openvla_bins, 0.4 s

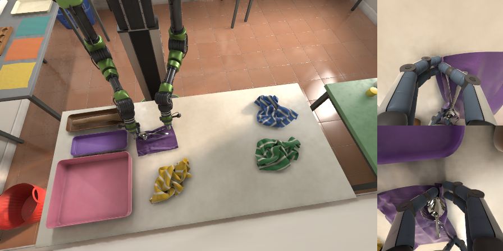R -328 50 1141, 2 43 90, -14 -89 42, 9, tips 0 -12 144, 12 14 146, -12 14 146. L -128 -2 1165, 0 36 93, 14 92 -36, 0, tips 0 5 142, 12 -6 144, -12 -6 144. Base. Camera 1057, -1 -44 -90

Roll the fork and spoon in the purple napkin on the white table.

128 128 127 130 129 128 0 128 139 124 128 119 125 128 119 125 128 128 128 128 128 128 0 128 128 128 128 128 128 128 128 128 128 128 128
